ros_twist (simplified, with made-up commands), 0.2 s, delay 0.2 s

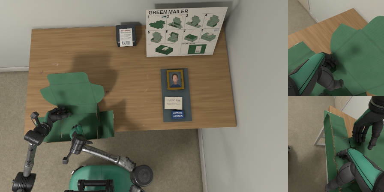R 490 -13 831, -8 -25 -96, 57 78 -25, 96, tips 15 -11 124, 21 104 125, 4 107 125, -13 105 122, -28 102 103. L 626 76 890, 39 -70 -59, -44 -71 55, 52, tips 15 -13 125, 21 -80 125, 4 -79 125, -13 -81 122, -28 -83 109. Base. Camera 526 -355 1928, 18 0 -98, 0 -100 0

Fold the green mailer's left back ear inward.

right_twist: {linear: {x: 0.000, y: 0.000, z: 0.000}, angular: {x: 0.00, y: 0.00, z: 0.00}}
right_gripper: {position: 0.096}
right_thumb: {thumb_x: 0.000, thumb_y: 0.000, thumb_z: 0.000}
right_index: {index_x: 0.000, index_y: 0.000, index_z: 0.000}
right_middle: {middle_x: 0.000, middle_y: -0.006, middle_z: 0.001}
right_ring: {ring_x: 0.000, ring_y: 0.000, ring_z: 0.000}
right_little: {little_x: 0.000, little_y: 0.000, little_z: 0.000}
left_twist: {linear: {x: -0.031, y: 0.051, z: 0.032}, angular: {x: -0.37, y: -0.05, z: -0.27}}
left_gripper: {position: 0.052}
left_thumb: {thumb_x: 0.000, thumb_y: 0.000, thumb_z: 0.000}
left_index: {index_x: 0.000, index_y: 0.005, index_z: 0.000}
left_middle: {middle_x: 0.000, middle_y: 0.000, middle_z: 0.000}
left_ring: {ring_x: 0.000, ring_y: 0.006, ring_z: 0.000}
left_little: {little_x: -0.004, little_y: 0.006, little_z: 0.000}
cmd_vel: {linear: {x: 0.000, y: 0.000}, angular: {z: 0.00}}
